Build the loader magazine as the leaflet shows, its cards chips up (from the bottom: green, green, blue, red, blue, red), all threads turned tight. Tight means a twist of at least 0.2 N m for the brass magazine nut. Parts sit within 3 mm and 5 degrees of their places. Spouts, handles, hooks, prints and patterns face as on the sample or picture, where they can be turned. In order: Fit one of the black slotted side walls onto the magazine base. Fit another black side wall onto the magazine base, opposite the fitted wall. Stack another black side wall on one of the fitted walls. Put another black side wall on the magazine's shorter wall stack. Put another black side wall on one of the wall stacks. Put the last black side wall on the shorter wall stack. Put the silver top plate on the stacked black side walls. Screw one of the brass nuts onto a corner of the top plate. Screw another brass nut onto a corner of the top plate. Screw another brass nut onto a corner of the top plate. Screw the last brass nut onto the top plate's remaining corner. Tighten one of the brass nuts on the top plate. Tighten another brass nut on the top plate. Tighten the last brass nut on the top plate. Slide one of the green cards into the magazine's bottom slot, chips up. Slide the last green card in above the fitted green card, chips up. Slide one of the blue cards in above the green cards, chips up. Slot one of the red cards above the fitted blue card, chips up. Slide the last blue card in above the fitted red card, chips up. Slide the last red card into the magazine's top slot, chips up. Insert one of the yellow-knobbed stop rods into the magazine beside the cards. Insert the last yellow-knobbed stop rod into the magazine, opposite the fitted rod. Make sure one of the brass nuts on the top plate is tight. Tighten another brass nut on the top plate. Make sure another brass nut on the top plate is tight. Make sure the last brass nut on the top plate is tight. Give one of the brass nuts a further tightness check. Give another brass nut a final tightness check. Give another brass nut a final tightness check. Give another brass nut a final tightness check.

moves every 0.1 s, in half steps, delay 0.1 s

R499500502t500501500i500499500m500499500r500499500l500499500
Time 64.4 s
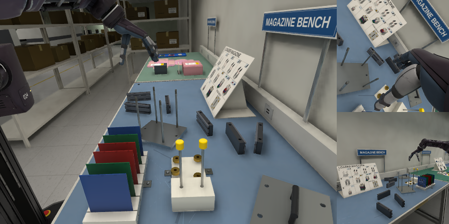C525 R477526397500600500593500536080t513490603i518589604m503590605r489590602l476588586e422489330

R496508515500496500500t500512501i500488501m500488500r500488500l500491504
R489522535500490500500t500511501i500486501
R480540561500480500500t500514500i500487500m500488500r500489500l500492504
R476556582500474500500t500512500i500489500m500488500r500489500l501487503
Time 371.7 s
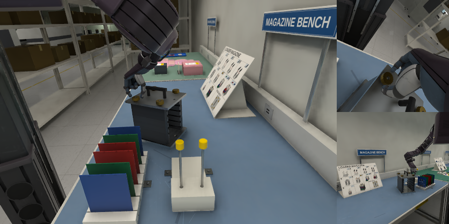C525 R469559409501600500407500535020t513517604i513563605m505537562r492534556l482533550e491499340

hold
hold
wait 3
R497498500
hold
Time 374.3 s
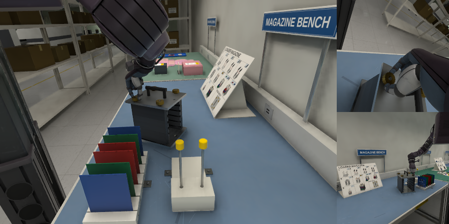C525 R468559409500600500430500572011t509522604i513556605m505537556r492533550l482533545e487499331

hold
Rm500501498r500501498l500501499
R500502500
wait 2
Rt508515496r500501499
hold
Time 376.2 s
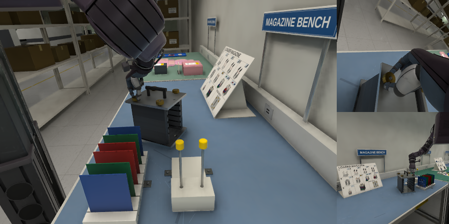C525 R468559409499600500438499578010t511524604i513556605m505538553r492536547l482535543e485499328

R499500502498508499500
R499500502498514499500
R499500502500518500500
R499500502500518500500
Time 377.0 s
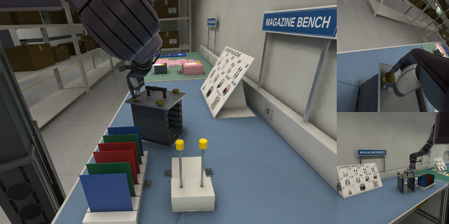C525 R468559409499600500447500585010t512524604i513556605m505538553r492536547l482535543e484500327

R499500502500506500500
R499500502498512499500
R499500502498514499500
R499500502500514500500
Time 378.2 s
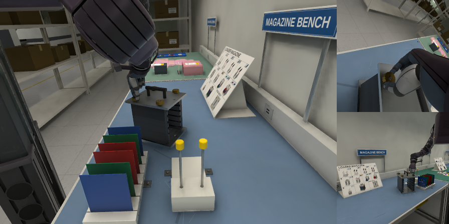C525 R468559409500600500457500590010t513524604i513556605m505538553r492536547l482535543e481501325

R499500502500512500500
R499500502500510500500
hold
hold
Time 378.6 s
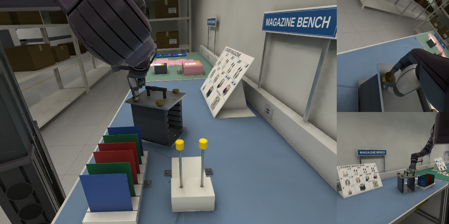C525 R468559409499600500462500592010t513524604i513556605m505538553r492536547l482535543e480501324

hold
R499500502498492499500t505520493i503481493
R499500502498482499500t499500500i500499500
R499500502500476500500t500498500i500502500
R500500500500476500500t500496500i500504500
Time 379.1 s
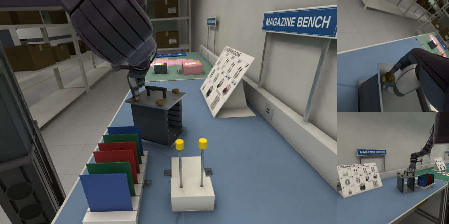C525 R468559409500600500455500589012t512522604i512557605m505538553r492536547l482535543e482500326

R499502502500484500500t501493500i500506500m500499502r500500501l500500501
Ri500506500m500499505r500497503l500499503
R499500502t500497500i500502500m500499506r500498505
Rm500500506r500499503l500499504
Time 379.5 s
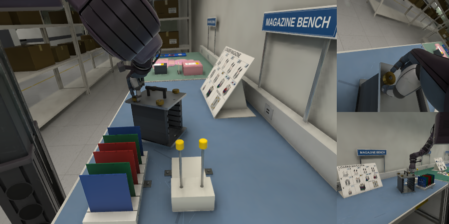C525 R468560409500600500447500585021t513516604i512563605m505537556r492534549l482534545e484500327

Rt500501500m500500504r500500502
R499490502m500500503r500501503
R499472502l500500501
R514454493r500500503l500500501
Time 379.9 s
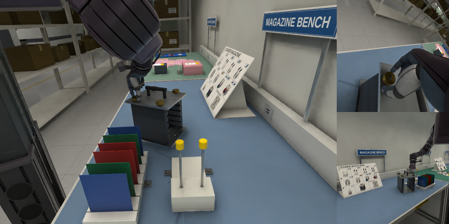C525 R468559409500600500447500585020t513516604i512563605m505536562r492534553l482533548e484499326

R538442480500502500500l501499502
R567452465500504500500
R590478453500506500500
R592510452500506500500
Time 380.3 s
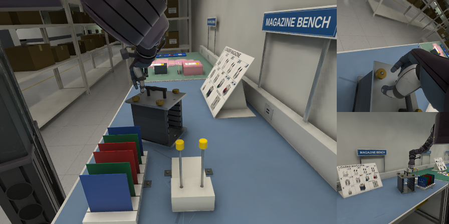C525 R477549404500600500448500586020t513516604i512563605m505536562r492534555l482532550e487490320

R576536459500506500500
R548550475
R522550490
R506536500
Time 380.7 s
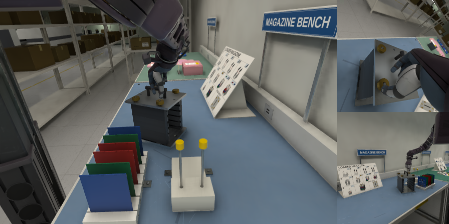C525 R490556397499600500451500587020t513516604i512563605m505536562r492534555l482532550e487490319

R499518502
hold
hold
hold
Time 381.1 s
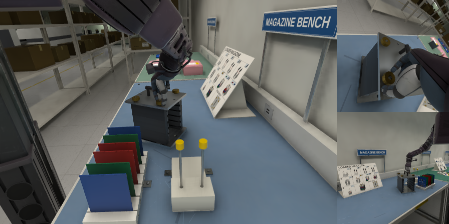C525 R490559397500600500451500587020t513516604i512563605m505536562r492534555l482532550e487491320

hold
hold
hold
R497498503
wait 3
Rt500504500i500496500
hold
Rt500504500i500496500
Rt500503500i500496500
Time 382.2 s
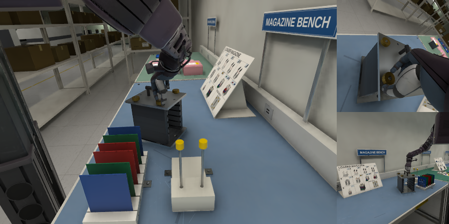C525 R490559397500600500451500587015t513520604i513559605m505536562r492534555l482532550e487491320

Rt500503500i500496500
R499500502501502498500t500499500i500496500
R499500502501512498500t500503499
R499500502500526500500t501510498i502491498m500500498r500500498l500501498
R499502502500544500500t501516496i502486496m500500497l500500498
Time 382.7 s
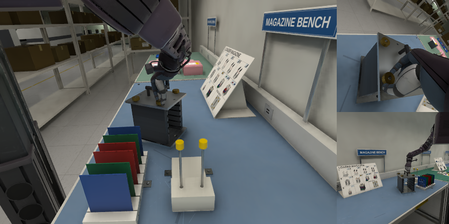C525 R490559397500600500455500589013t513521604i513557606m505536562r492534555l482532550e486490318

R499502502500554500500i502485495r500500497l501500498
R497500500500552500500t502516496i502484495m500500497l501500498
R499500502500540500500r500500498
R499500502500524500500m500500497r500500498l500500498
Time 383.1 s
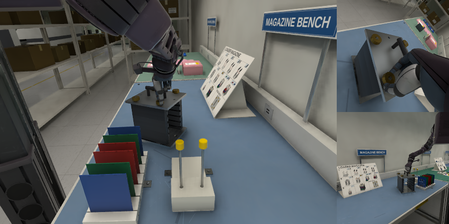C525 R490559397500600500485500599011t511522604i513556605m505537558r492534552l483533547e482491315

Rt504516495r499500498l500500498
hold
Rt505516495m500500498r500500498l500500498
hold
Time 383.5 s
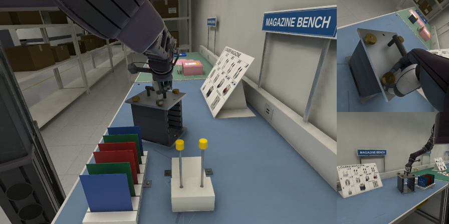C525 R490559397500600500492500600010t511523604i514556605m505537556r492533550l482533545e481491314

R499500502500506500500
R499500502500518500500m500501498r500501498l500501499
R499502502500536500500
R497502503500552500500
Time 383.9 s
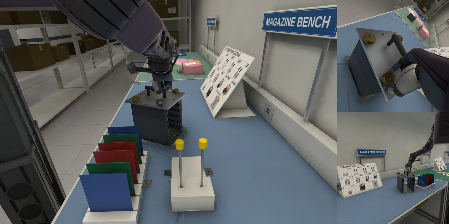C525 R490559397500600500499500600011t512523604i514556605m505537553r492534548l482533544e479492313

R499500502500556500500
R499500502500548500500t505516496i501485495r499501499l500501500
R499500502498532499500
R499500502498516499500
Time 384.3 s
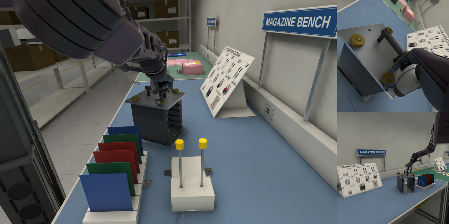C525 R490559397500600500531500595011t511523604i513556605m505538553r492535547l482534543e471498312

Rt507516495r500501500
R500502500500502500500
hold
Rt507520493i503481493
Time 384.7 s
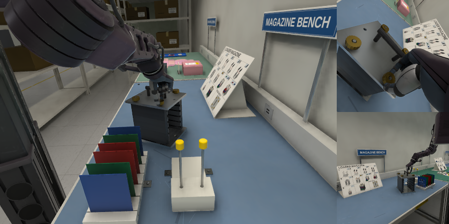C525 R490559397500600500535500594011t511523604i513556605m505538553r491536547l482535543e470498312

R499500502t508531486i506470486m500500501
Rt509536482i507466481
R499500502500506500500t508537482i507465481
R499500502500512500500m500500499
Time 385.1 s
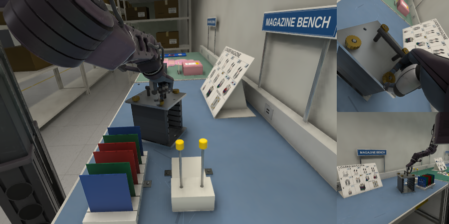C525 R490559397500600500535500594010t512524604i513556605m505537553r491536547l482535543e470498312

R499500502500516500500t508537481
R499500502500516500500
R500500503500512500500
hold
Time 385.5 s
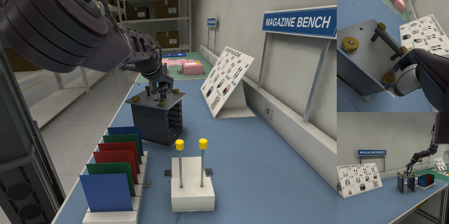C525 R490559397500600500544500590010t511524604i513556605m505537553r491536547l482535543e467501312

hold
hold
Rt511537481
hold
R500502503
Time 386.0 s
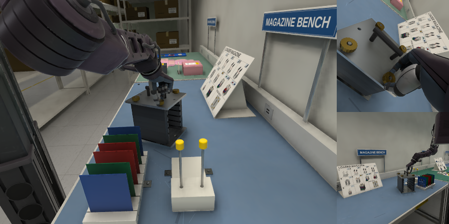C525 R490559397500600500545500589010t511524604i513556605m505537552r491536547l482535543e467501312

hold
hold
R499502504500508500500
R500502503500514500500
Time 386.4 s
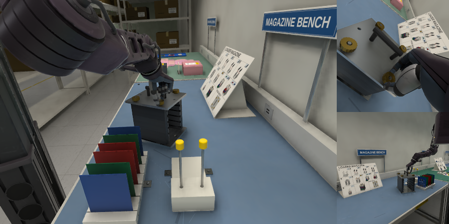C525 R490560397500600500546500589010t512523604i513555605m505537552r491536547l482535543e467501312

R500502503500520500500
R500502503500520500500
R500502503500514500500
hold
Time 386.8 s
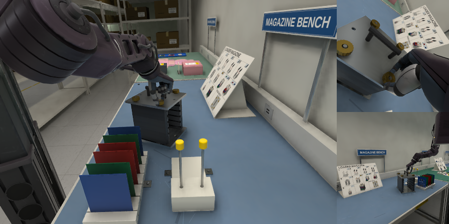C525 R490559397500600500555499583010t511523604i513555605m505537552r491536547l482535543e463504313

Rt511537480
hold
hold
R500502503500508500500
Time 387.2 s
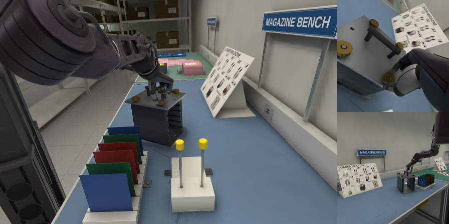C525 R490559397500600500555499583010t512524604i513555605m505537552r491536547l482535543e463504313

R500502503500514500500
R500502503500518500500
R500502503498518499500
hold
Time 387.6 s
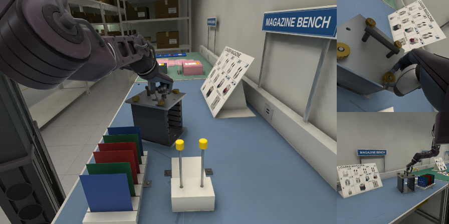C525 R490559397501600500563499578010t512524604i513556605m505537552r491536547l482535543e460506314

hold
R500502503
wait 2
R500502503500506500500t512537480
R500502503500510500500
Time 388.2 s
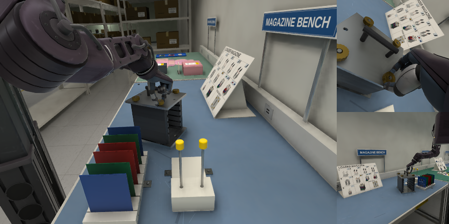C525 R490559397501600500565499576010t512524604i513556605m505537552r491536547l482535543e459507314

R500502503500514500500
R500502503500514500500
hold
hold
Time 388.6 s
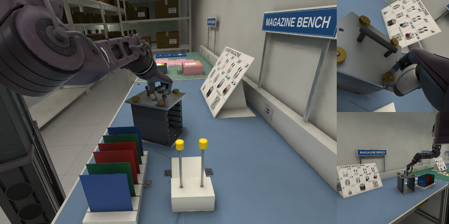C525 R490559397501600500570499572010t512524604i514556605m505537552r491536547l482535543e457509315

hold
R499502504499492502500t507521493i502481493
R499502504499482502500t499500500i500499500
R500502503500476500500t500498500i500502500
R502502501500476500500t501497499i501504500
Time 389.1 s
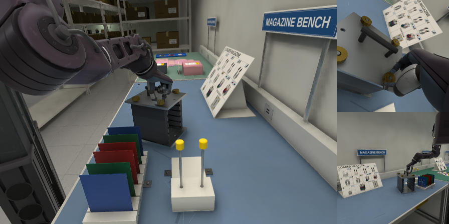C525 R490560397500600500564500577012t511522604i513557605m505537552r491536547l482535543e460506314

R500500503500484500500t501493499i500507500m500499502r500500501l500500501
R499500502t501493500m500500505r500499504l500499503
Rt500496500i499502500m500500505r500499503
Rt500500501m500500505r500499505l501498504
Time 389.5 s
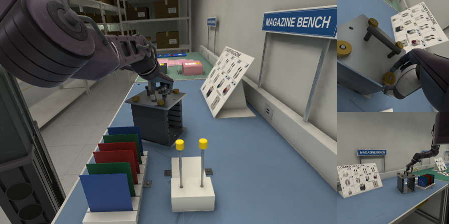C525 R490560397500600500557500582022t512515604i513563605m505537556r492535550l482534545e462505313

Rm500500505r500499504
R500490503m500500504r500499504l501499504
R500472503m500500503r500500502l500500501
R504450508500484500500l500500501
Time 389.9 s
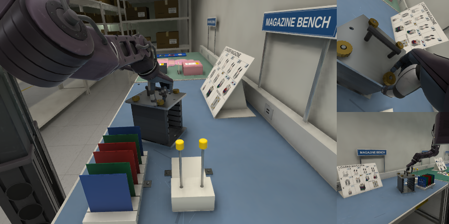C525 R490559397500600500557500582021t512516605i513562605m505537561r492534555l482532549e463504313

R507434516500458500500r500500501
R515438531499430502500
R526454550499410502500
R535478564499400502500
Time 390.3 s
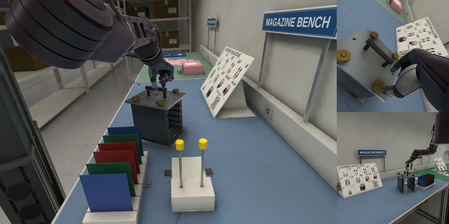C525 R492548401500600499530500595021t512516605i513562605m505537562r492534556l482532550e478495315

R540496573500396500500
R541512576500396500500
R539524575502396501500
R534534568502404501500
